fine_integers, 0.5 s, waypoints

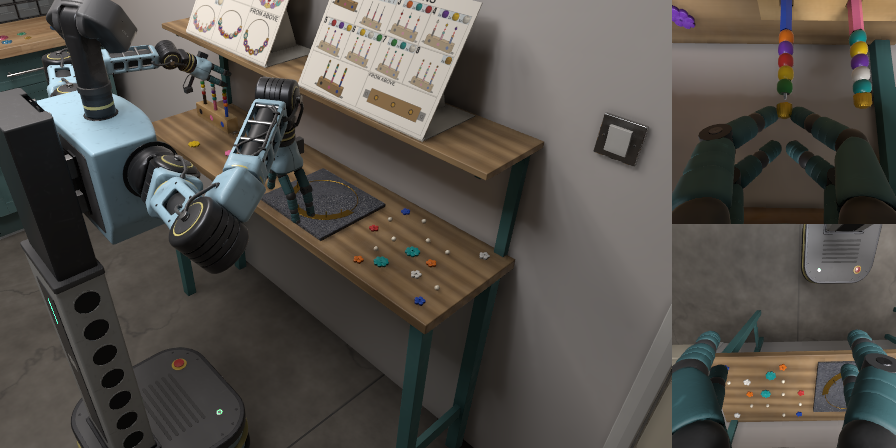R 251 -350 1072, 0 0 -100, 0 100 0, 112, tips 19 -66 131, 19 66 131, -19 66 131, -19 -66 131. L 628 476 987, 84 0 -54, 0 100 -1, 9, tips 18 13 131, 19 -12 131, -19 -10 130, -19 10 130. Base. Camera -314 -1143 1706, 54 61 -58, 75 -66 1
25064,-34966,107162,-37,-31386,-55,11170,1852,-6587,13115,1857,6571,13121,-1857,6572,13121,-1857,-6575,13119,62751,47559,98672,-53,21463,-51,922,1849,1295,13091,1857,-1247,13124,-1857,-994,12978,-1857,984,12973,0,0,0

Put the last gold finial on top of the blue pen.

25080,-34990,107152,9,-31411,22,11170,1852,-6583,13117,1857,6567,13123,-1857,6567,13123,-1857,-6567,13123,62691,47572,98086,-46,21467,-51,0,1849,973,13033,1857,-743,13001,-1857,-1014,12987,-1857,1006,12982,-36,-45,-4
